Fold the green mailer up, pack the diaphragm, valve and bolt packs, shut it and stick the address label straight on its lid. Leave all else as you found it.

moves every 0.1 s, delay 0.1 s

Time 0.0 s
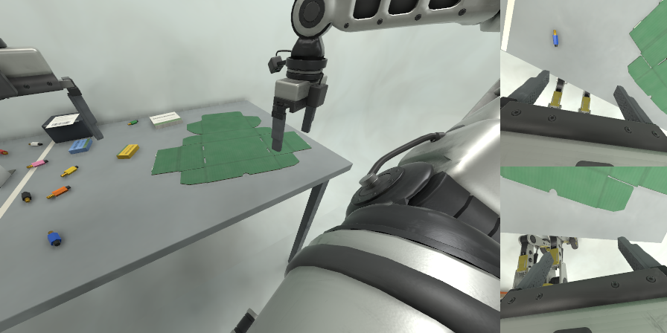C538 R524551336500600500571500571110e588492302 L421538306500600500570500571110e412496235 E454539

hold
B503500494
B510500480
B520499462
R500501501 L500501502 B528499448
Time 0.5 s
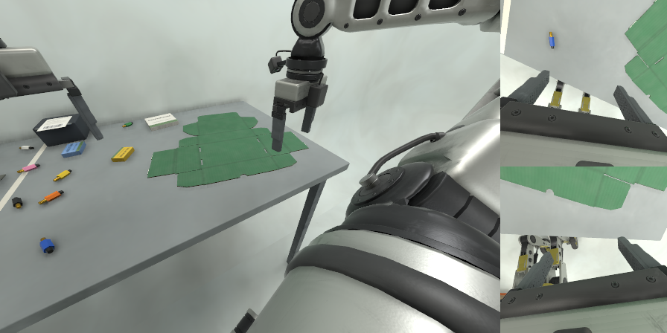C538 R524551336500600500570500571110e588492303 L421538306500600500570500571110e412496235 E454539

R501501501 L501501502 B532498440
B532498439
B528499446
B520499460
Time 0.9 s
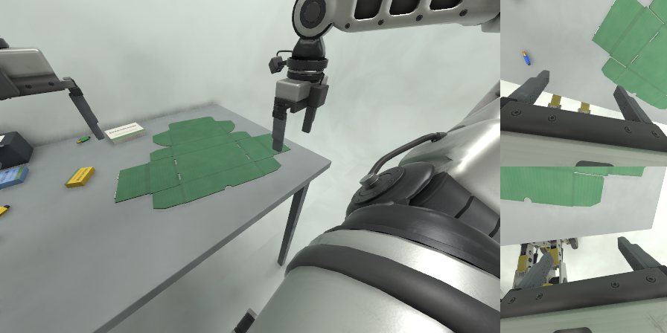C538 R524551336500600500571500571110e588493302 L422538306500600500570500571110e413496235 E454539

B510500479
R500499499 L500499499
R499499499 L499499498
hold
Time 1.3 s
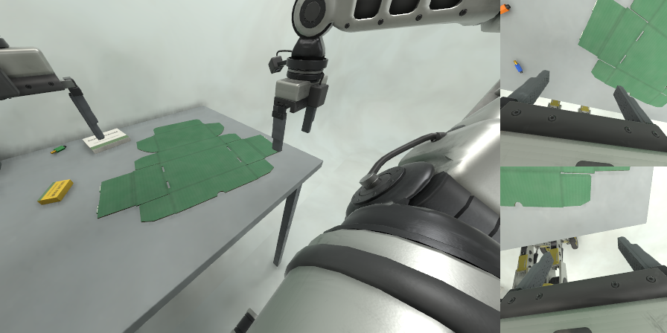C538 R524551336500600500570500571110e588493302 L421538306500600500570500571110e412496235 E454539

hold
hold
hold
E503498
E521488
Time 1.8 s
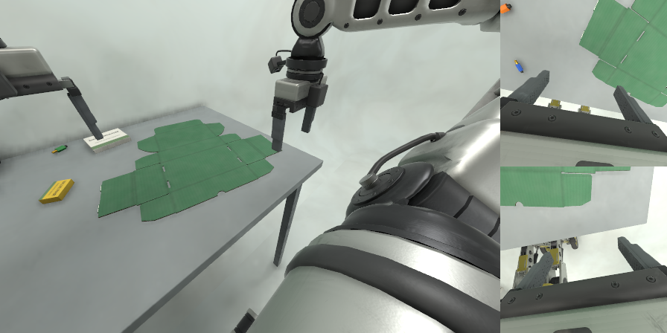C538 R524551336500600500571500571110e588492302 L421538306500600500570500571110e412496235 E455539

E548472
E572458
E577454
E559465
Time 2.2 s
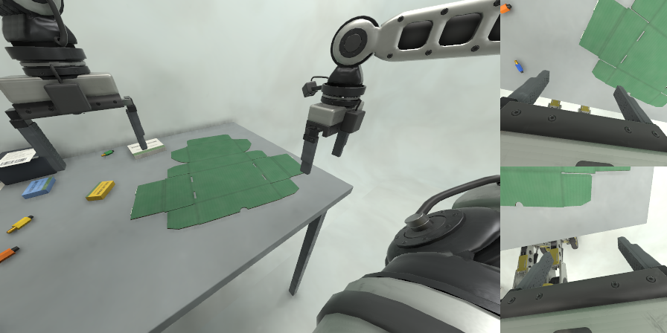C530 R550554326500600500586500552110e603496278 L442542321500600500585500552110e417499255 E468531

hold
hold
hold
hold
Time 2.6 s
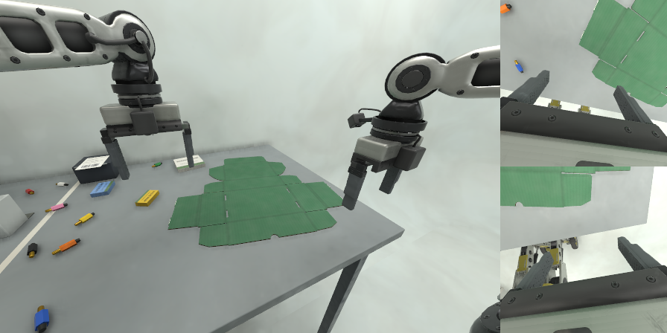C526 R561556319500600500591500541110e608497265 L454543327500600500591500542110e420500264 E475527

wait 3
R500500501
R499500504502500501500
R498500509504500503500
R498501515506500505500
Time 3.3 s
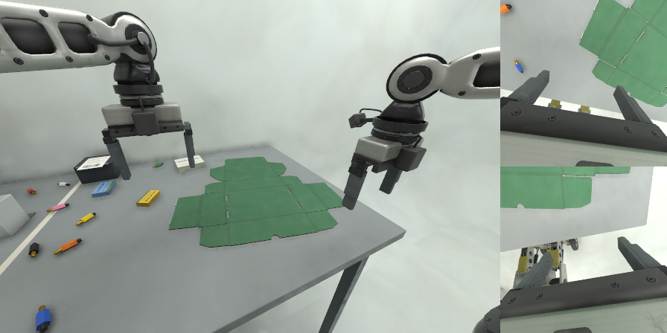C526 R560556320499600502591500541110e609497265 L454543327500600500591500542110e420500264 E475527

R497500522508500507500
R495499528511499509500
R494498534514499510500
R495497539516499511500
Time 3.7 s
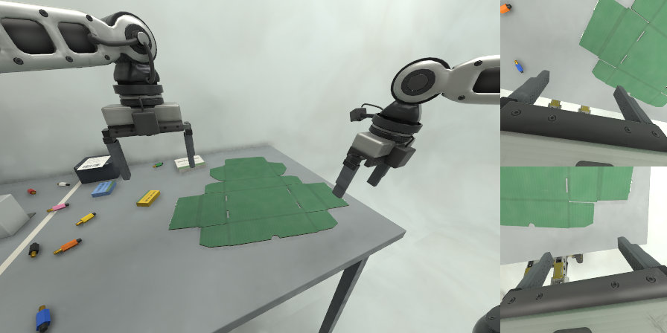C526 R559555332486597518590505543110e612504266 L454543327500600500591500542110e420500264 E475527

R495494544518499512500
R494491548521499513500
R493488552523499513500
R493484554525499513500e507528512
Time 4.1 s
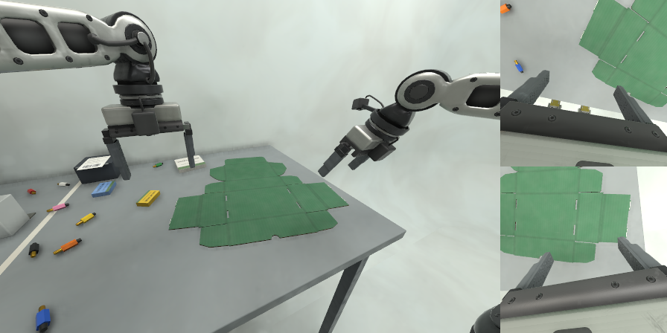C526 R556552352469584544588508546110e616513270 L454543327500600500591500542110e420500264 E475527

R493480556526498513500e506530514
R493477556528498513500e503531517
R491473555530498512500e501531518
R488469552532497511500e498532521
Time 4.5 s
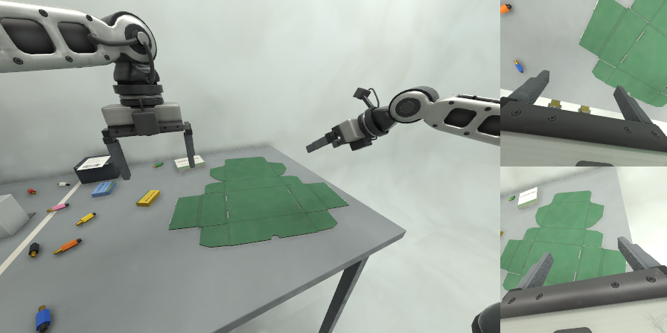C526 R553543376454553571585505552110e617527277 L454543327500600500591500542110e420500264 E475527

R485466547533496509500e494530524
R481463542535496508500
R475461535536495507500
R469460526537494505500e482524531 Le500500501
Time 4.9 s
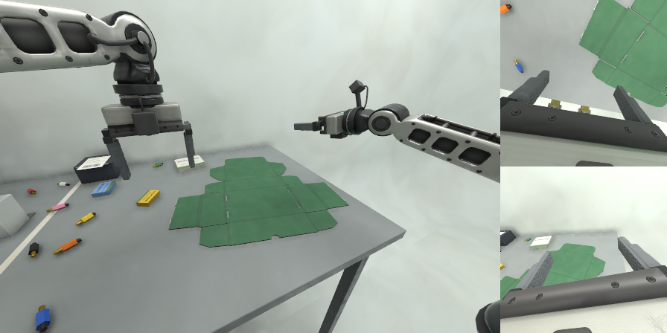C526 R545527394445508583582487556110e613540289 L454543327500600500591500542110e420500264 E475527

R463459518539494502500e478519532
R457458508542494499500e474515533
R451463499543493494500e469512535
R445469490546494489500e467506533
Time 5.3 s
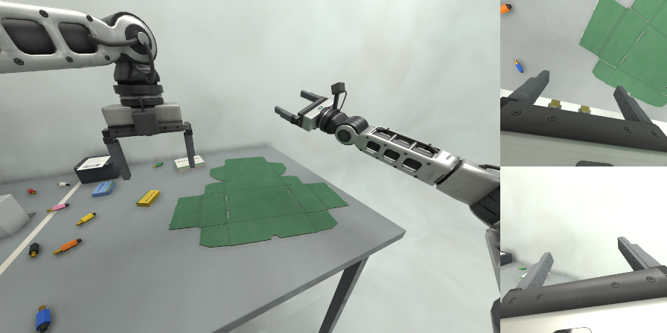C526 R530513398438468572577459548110e606545299 L454543327500600500591500542110e420501264 E475527

R438480481549495484500e465501531
R437493475550496479500e465497528
R438506472549496475500e466494524
R442519472548496473500e468487521
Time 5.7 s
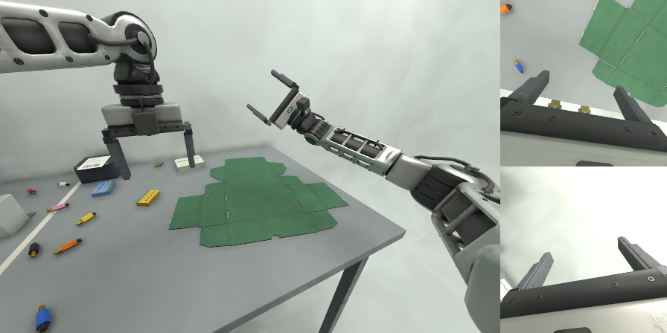C526 R504506390421449535557418508110e591546313 L454543327500600500591500542110e420500264 E475527

R448530473548495472500e470485517
R456539475546493471500e472485514
R464546479544491470500e472482511
R474550484542490469500e475479508
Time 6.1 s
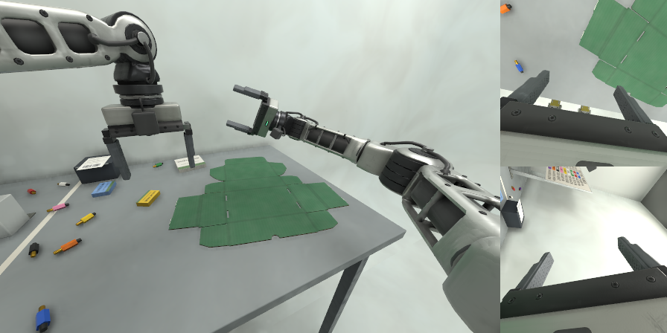C526 R481522379402481495518419445110e575539322 L454543327500600500591500542110e420500264 E475527

R485550489540488469500e475479507
R497548494536487469500e476478506
R507545499532486469500e477478503
R516539504529486470500e478480502
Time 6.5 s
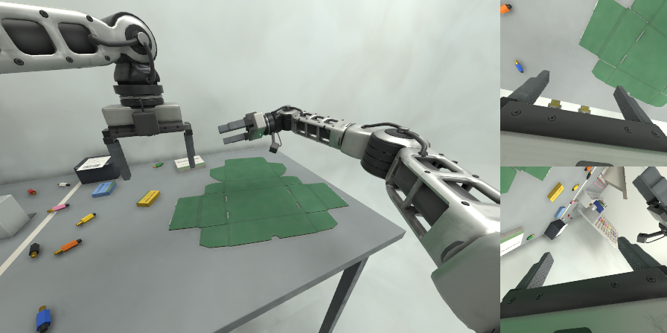C526 R479543376408534480503455411110e565530324 L454543327500600500591500542110e420501264 E475527

R524531508526487471500e481479501
R529523510522488471500
R533516511518490472500
R534509511515491475500
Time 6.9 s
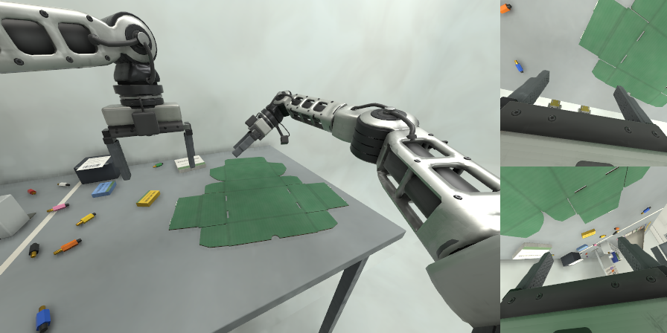C526 R489553379431570483507482402110e559523324 L454543327500600500591500542110e420501264 E475527

R534503511513492477500
R531498510510494479500
R527495508508495482500
R524494506506497486500
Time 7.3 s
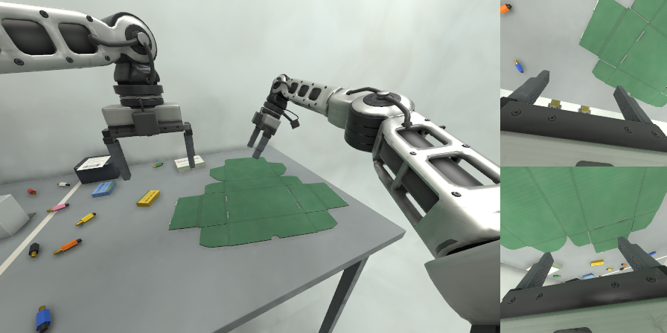C526 R504554384462592492515497401110e553516323 L454543327500600500591500542110e420501264 E475527

R520494505505498489500
R514494504503498492500
R508497502502499494500
R503499500
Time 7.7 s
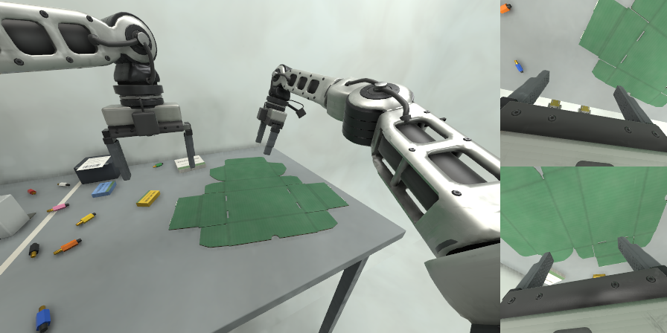C526 R511551385474596495517500401110e551513322 L454543327500600500591500542110e420501264 E475527

hold
hold
hold
R500509500500500500484 L508507493502493500500
R500520500500500500460 L517514485504485500500
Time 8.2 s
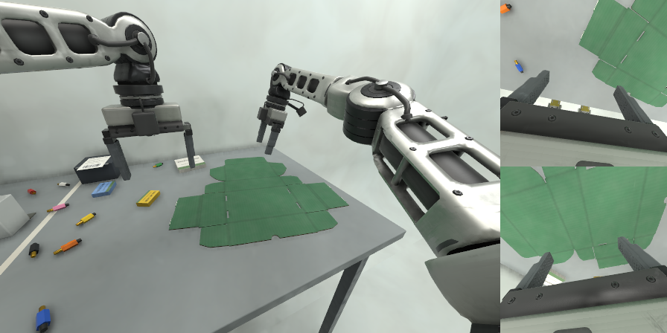C526 R511551385475597496517500401110e552513322 L454543327500600500590500543110e419500263 E475527

R500529500499500500460 L525520478506478500500
R500534500499500501461 L530524473507474500496
R499538500 L533527471507472499500e501485488
R500538500500500500474 L533527471508471498500
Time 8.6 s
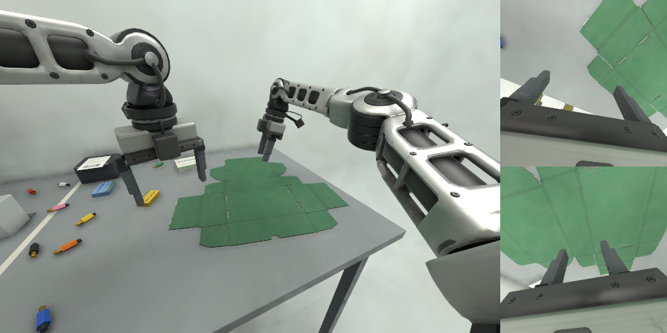C526 R511564385474596495517499401041e557519323 L465553317498600509572495569106e417495258 E475527

R500537500 L533527471508471497500
R500536500500500500484 L532527471508471496497
R500531500e504510501 L533527471508472495500
R500524500e502506500 L533526471508472495500
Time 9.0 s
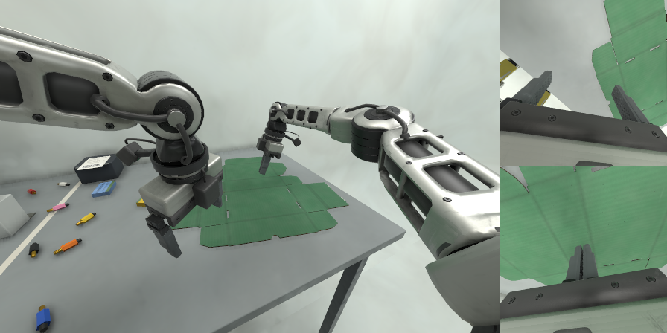C526 R511578385475597495517499401000e559523324 L477563306497598519541484590103e422490256 E475527

R500513499 L533526471509472494500e543480493
L532526472509473493497e549481491
L527522476507476493500
L521517481505482494500
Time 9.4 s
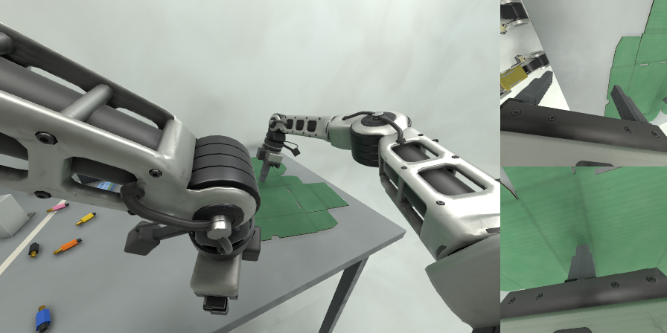C526 R511585385474597495517499401000e559525325 L493575292494595531497469595100e444481252 E475527

L511510490503490497500
L504504496501496499500
hold
hold
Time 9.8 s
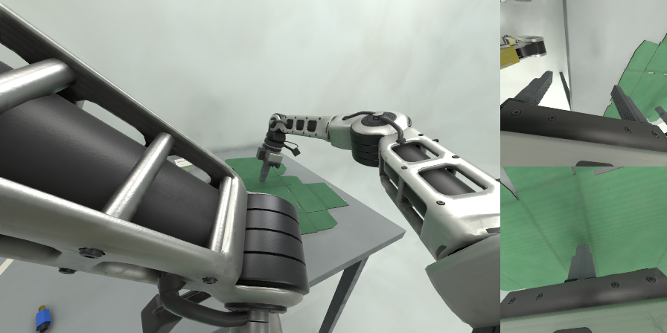C526 R511585385474597495517499401000e559525324 L497579288494594534483466592100e449480251 E475527

hold
R500502501
R500504501
R500506500
R500506499
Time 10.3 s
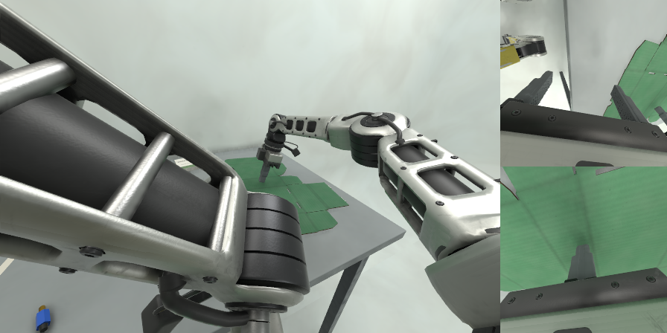C526 R511586385474597495517499401000e559526325 L497579288494594534483466592100e449480251 E475527

R500506500
R500506500
R500506500
R500505500
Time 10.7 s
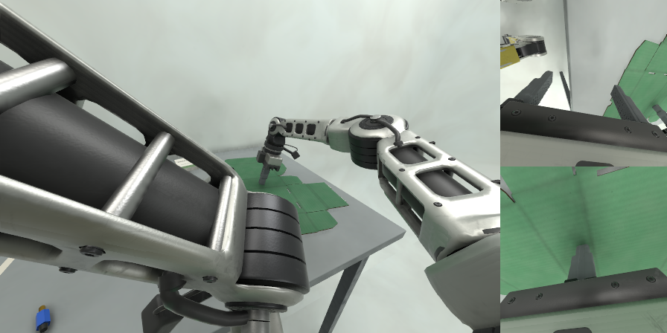C526 R511588385474597495517499401000e559527325 L497579288494594534483466592100e449480251 E475527

R500505500
R500506500
R500507500
R500500500
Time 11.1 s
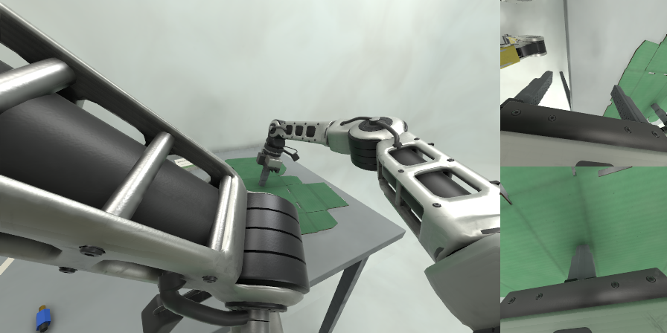C526 R511590385474596495517500401000e559528325 L497579288494594534483466592100e449480251 E475527

hold
hold
hold
hold
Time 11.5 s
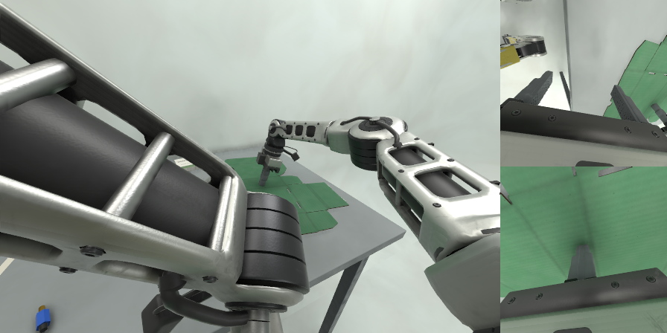C526 R511590385474597495517499401000e559527325 L497579288494594534484466593100e449480251 E475527

hold
R500504500 L500512500
R499507499 L500523499e509510512
R499507495 L500529499e507515518
R498507489 L500527500e505516518
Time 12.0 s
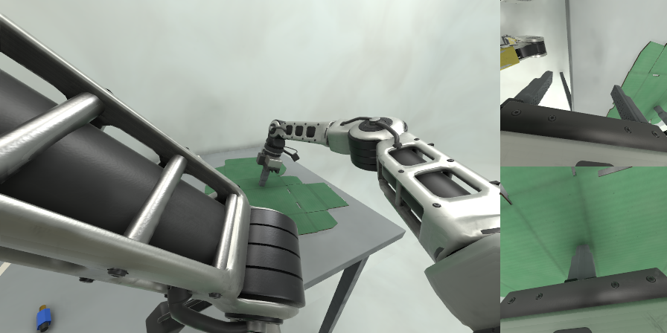C526 R511590385474596496517500401000e560527325 L497585288494594534484466592100e452483256 E475527

R497507482499499500500 L500517500e503511511
R497507478 L500506500
R497507476
R497508476
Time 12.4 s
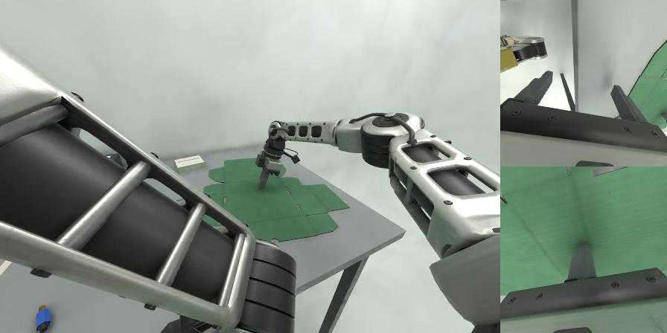C526 R510590380474596497517501401000e565525324 L497591288494594534483466592100e453486258 E475527

R497507476
R497508475
R497507475
R498508475
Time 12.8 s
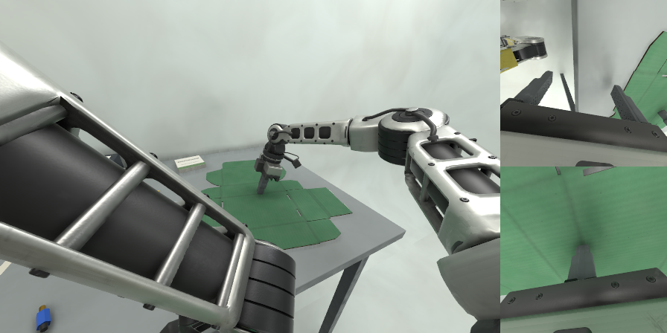C526 R508590370473596497517501402000e572522321 L497591288494594534484466592100e453486258 E475527

R498508476
R498508476
R497508475
R497508475
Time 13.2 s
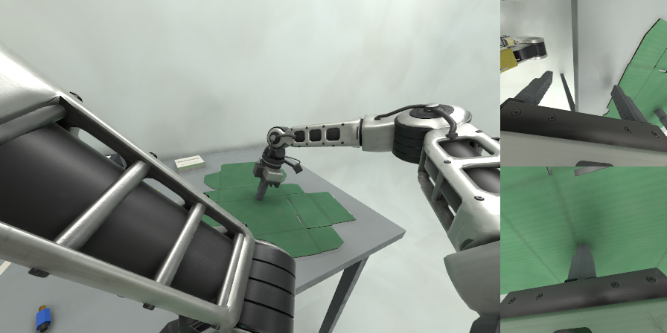C526 R507590363474596497517502402000e575521319 L497591288494594534484466593100e453486258 E475527

R497508476
R498508475
R498508475e507504498
R497508475e507504498
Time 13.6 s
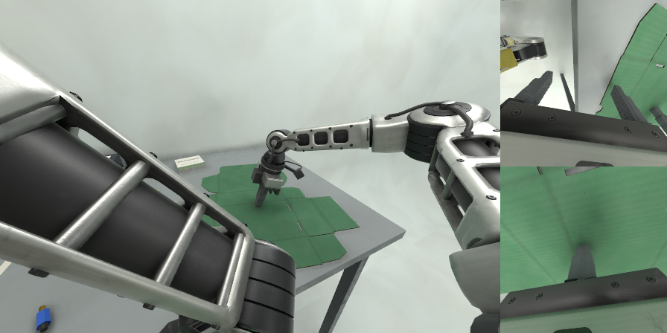C526 R505590353474596497517502402000e580520317 L497591288494594534483466592100e453486258 E475527

R497508476
R497508475
R498508475
R498508475
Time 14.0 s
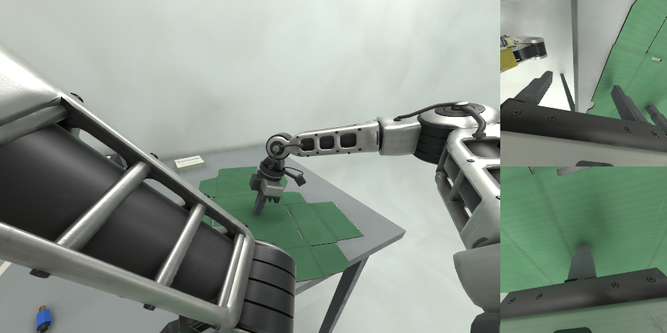C526 R504590346473596497517502402000e582520316 L497591288494594534483466592100e453486258 E475527

R498508475
R498508475
R498508478
R498508482
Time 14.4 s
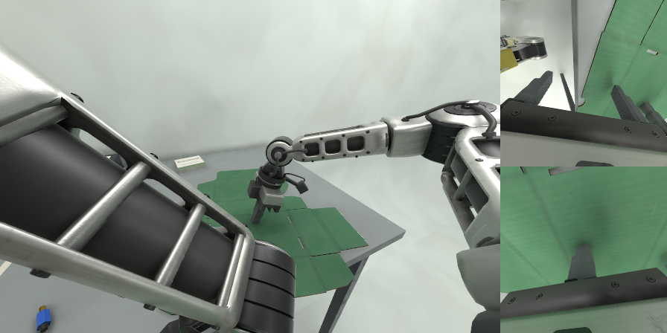C526 R503590337473596497517502402000e583520315 L497591288494594534484466592100e453486258 E475527

hold
R500508493
hold
hold
R504508489 L497500499500503500500
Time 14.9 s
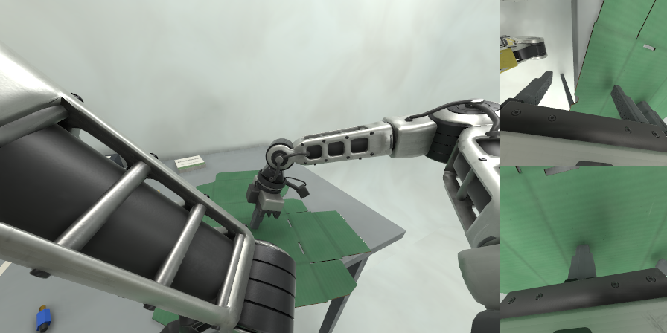C526 R502590333473596497517501402000e584519315 L497591288494594534484466592100e453486258 E475527

R507508481 L495500498500505500500
R510508477 L496500498
R509508479 L498500499500501500500
R507508485
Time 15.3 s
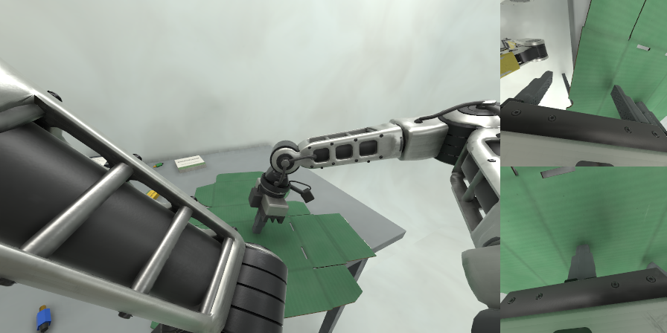C526 R504590328473596497517502402000e588520312 L495591287496594534488466593100e451486258 E475527

hold
R503508495
hold
L500500502
R503509496 L498500509
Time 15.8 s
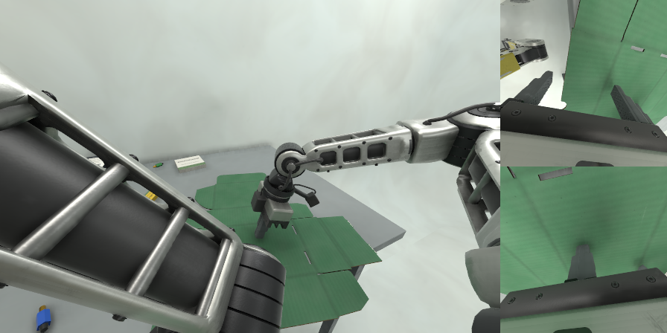C526 R505590326473596497517502402000e588520312 L495591287496594534488466593100e451486258 E475527

R503510496 L497499515500500500479
L498493508502500500500
L500485499505500501469
L500476499509500501500
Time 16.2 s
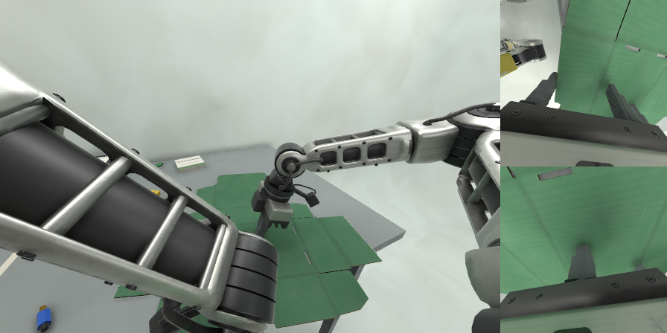C526 R505590326473596497517502402000e589521312 L494590289495594535488465593067e450485257 E475527

L501471505513500501485e500484480
L500470510515500502500e494490488
L498472519516500502492e494495493
L497479526517500502500e498499498
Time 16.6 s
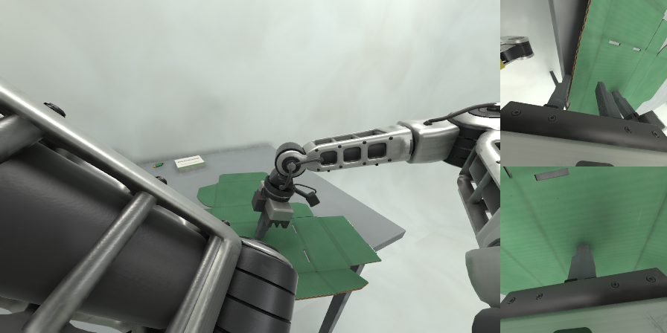C526 R505590326473596497517502402000e589520312 L494578291493586551490448585036e448480252 E475527

L496487530517499502489e502504504
L495498533513499502500e506508510
L495507534510500501495e503513517
L495512532e496520523
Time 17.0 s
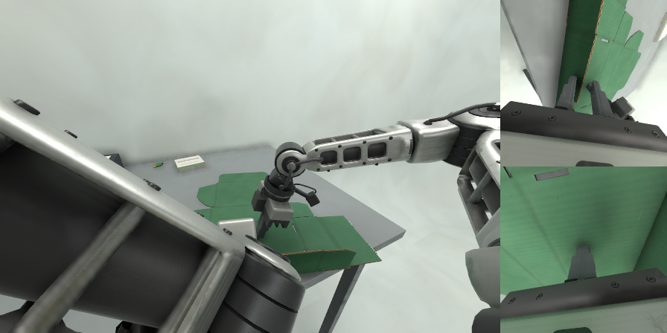C526 R505590326473596497517502402000e589520312 L493574303491573568491432573021e449483255 E475527

L495514528e489523524
L497514520e489524522
R502508497498500499518 L498514512e491522518
R503500501 L498511508e496515511
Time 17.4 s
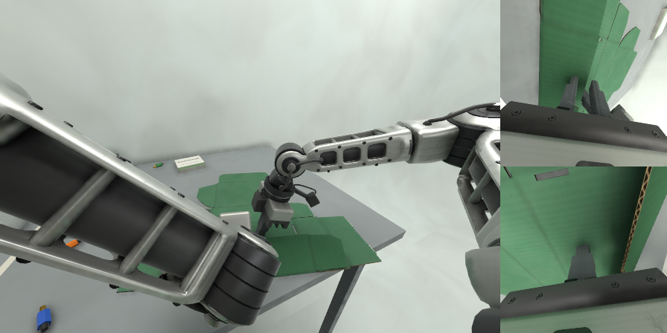C526 R505590326473596497517502402000e589521312 L492579312492571570491430571021e445490263 E475527

R505491508497500499540 Le500509506
R508486523499500499529
R511487535500501498529
R514494544499502497500
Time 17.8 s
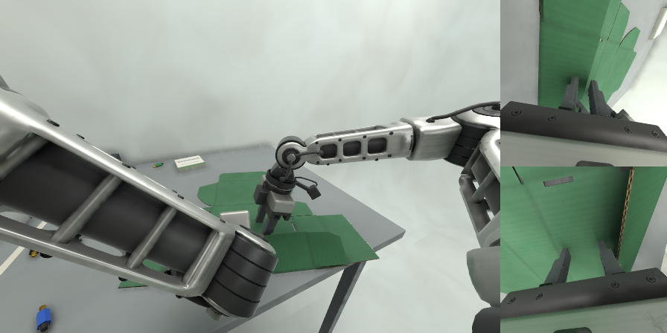C526 R507586330474597496517500401047e589520312 L491580314491570571491429570019e444493265 E475527

R515498549499504496515
R515500550499505494500
R514501550499506493510
R514501550499507492500
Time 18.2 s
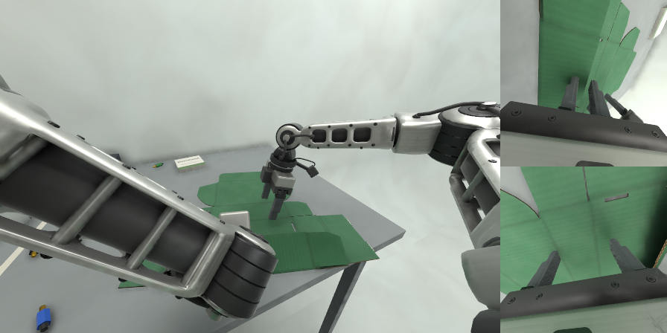C526 R514584352481598495511497401094e583520316 L491580314492570571491429570019e444493265 E475527

R514501550500507491505
R514501551500507491500e465498513
R514502550500508491500
R512501542501507492500
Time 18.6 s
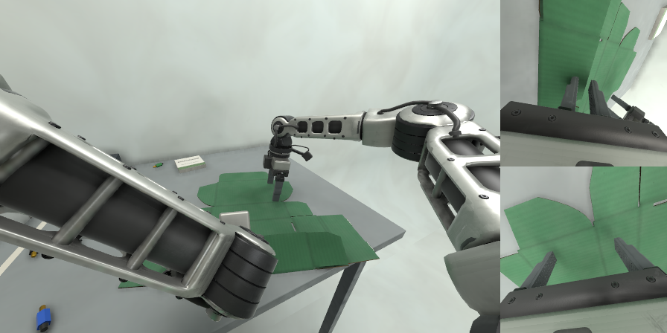C526 R521585373492600495500495400099e568521322 L491580314492570571491429570019e444493265 E475527

R509502532501505494500
R505501519501503496500
hold
hold
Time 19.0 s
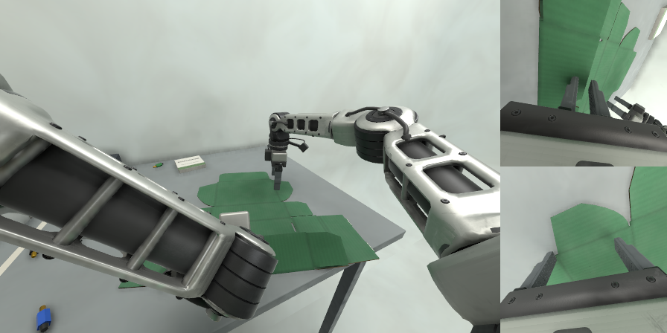C526 R524585384499600495493495400099e559523324 L491580314492570571491429570019e444493265 E475527

hold
hold
hold
R500501502
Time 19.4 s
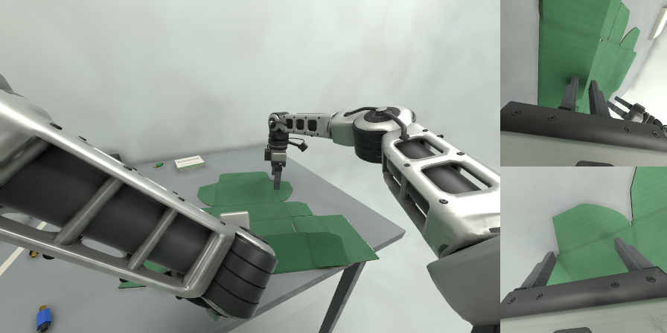C526 R524585384500600496493496400099e560523324 L491580314492570571491429570019e444493265 E475527

R500502502
hold
hold
hold
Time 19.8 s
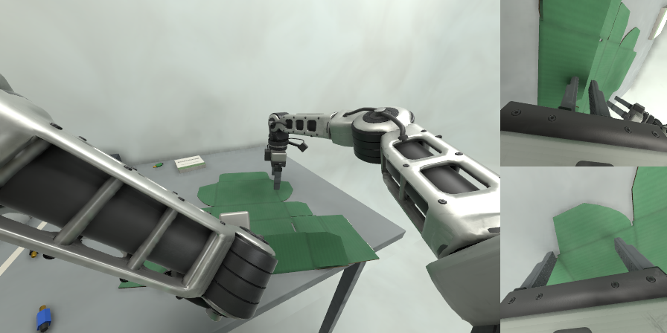C526 R524585385500600496493496400099e559523324 L491580314492570571491429570019e444493265 E475527

R503508502500501500500
R506515503500502500500
R507516501
R504512498500501500500
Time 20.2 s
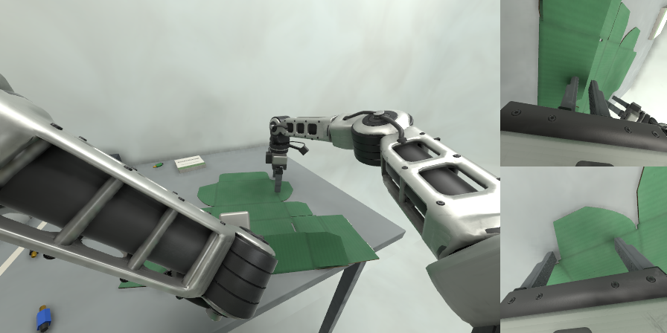C526 R526589385499600496492496400099e560525325 L491580314491570571491429570019e444493265 E475527

R502506494
R501503492
R501502493
R500501495498500501500
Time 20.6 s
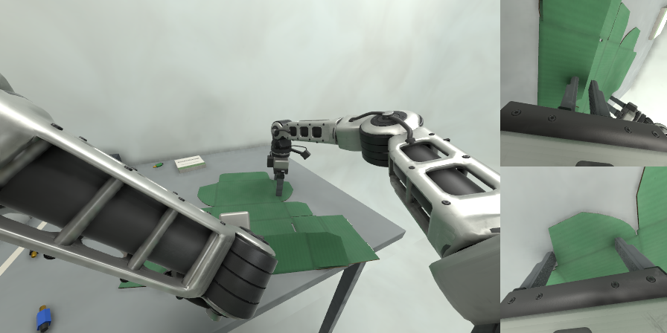C526 R527591383499600497491497400101e563525324 L491580314491570571491429570019e444493265 E475527

R499496496499500508500
R499491495499499515500
R499487494499499519500
R498487494499499519495
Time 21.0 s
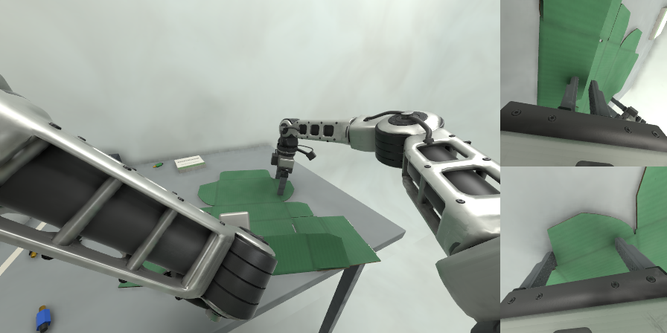C526 R527587382482598498491496400101e573525321 L491580314491570571491429570020e444493265 E475527

R498487495499500519500
R497486494499501519492
R496486493499506515500
R494485492500510511492
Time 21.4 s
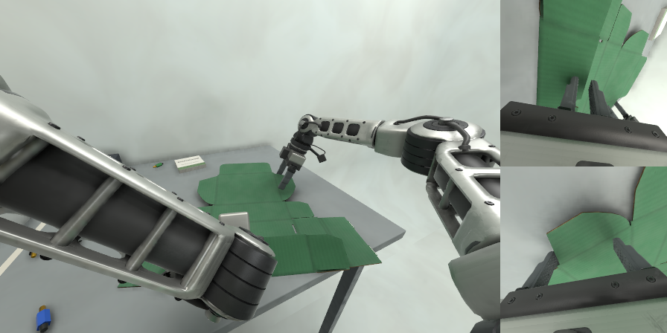C526 R527582382460592501488496401095e581527318 L491580314491571570491429570020e444493265 E475527

R493482491499512508500
R493480489498509507481
R496477483500501505500e515493488
R496476474501491505480
